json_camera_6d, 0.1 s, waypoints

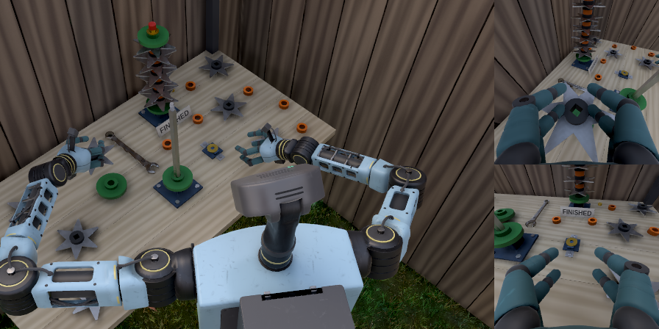R 1 -57 1728, -75 -10 66, 55 -64 53, 50, tips 19 -33 131, 19 33 131, -19 32 131, -19 -33 131. L -426 -47 1534, 22 -34 92, 96 26 -13, 28, tips 19 22 131, 19 -22 131, -19 -25 132, -19 25 132. Base. Camera 1429, 5 -61 -79
{"right": {"position": [0.001, -0.057, 1.728], "rotation": [-0.371, -0.761, -0.532, 0.553, -0.641, 0.531], "gripper": 0.050, "thumb": [0.019, -0.033, 0.131], "index": [0.019, 0.033, 0.131], "middle": [-0.019, 0.032, 0.131], "ring": [-0.019, -0.033, 0.131]}, "left": {"position": [-0.426, -0.047, 1.534], "rotation": [0.190, -0.905, -0.379, 0.957, 0.256, -0.132], "gripper": 0.028, "thumb": [0.019, 0.022, 0.131], "index": [0.019, -0.022, 0.131], "middle": [-0.019, -0.025, 0.132], "ring": [-0.019, 0.025, 0.132]}, "base": [0.000, 0.000, 0.000]}

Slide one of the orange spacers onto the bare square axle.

{"right": {"position": [0.093, -0.105, 1.777], "rotation": [-0.256, -0.856, -0.448, 0.798, -0.449, 0.402], "gripper": 0.050, "thumb": [0.019, -0.033, 0.131], "index": [0.019, 0.033, 0.131], "middle": [-0.019, 0.033, 0.131], "ring": [-0.019, -0.033, 0.131]}, "left": {"position": [-0.343, -0.065, 1.452], "rotation": [0.178, -0.908, -0.378, 0.963, 0.240, -0.121], "gripper": 0.027, "thumb": [0.019, 0.022, 0.131], "index": [0.019, -0.022, 0.131], "middle": [-0.019, 0.001, 0.123], "ring": [-0.019, -0.001, 0.123]}, "base": [0.000, 0.000, 0.000]}
